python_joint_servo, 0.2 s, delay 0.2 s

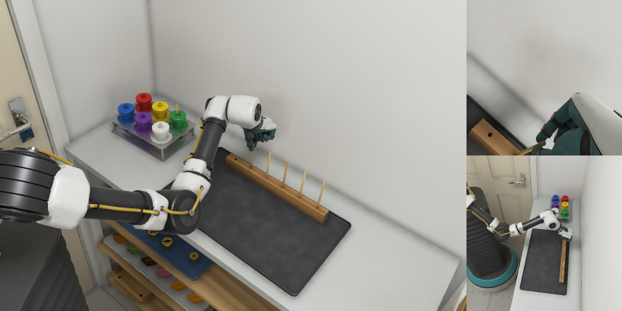R joints 32 35 76 22 -74 15, 556 -523 983, 0 0 -100, 92 -40 0, 0, tips 15 37 124, 16 56 126, 6 43 74, -10 40 66, -21 39 60. Torso joints 416. Base. Camera -409 -551 1815, 74 6 -67, 13 -99 5
arm.servo_j([0.550, 0.618, 1.328, 0.392, -1.284, 0.256])
arm.gripper.move(0.000)
arm.move_thumb(0.015, 0.037, 0.124)
arm.move_index(0.016, 0.056, 0.126)
arm.move_middle(0.006, 0.043, 0.074)
arm.move_ring(-0.010, 0.040, 0.066)
arm.move_little(-0.021, 0.039, 0.060)
torso.move(0.416)
base.move(0.000, 0.000, 0.000)

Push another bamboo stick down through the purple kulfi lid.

arm.servo_j([0.559, 0.624, 1.336, 0.396, -1.299, 0.256])
arm.move_thumb(0.016, 0.047, 0.121)
arm.move_index(0.018, 0.046, 0.122)
arm.move_middle(0.006, 0.043, 0.071)
arm.move_ring(-0.010, 0.040, 0.063)
arm.move_little(-0.021, 0.039, 0.057)
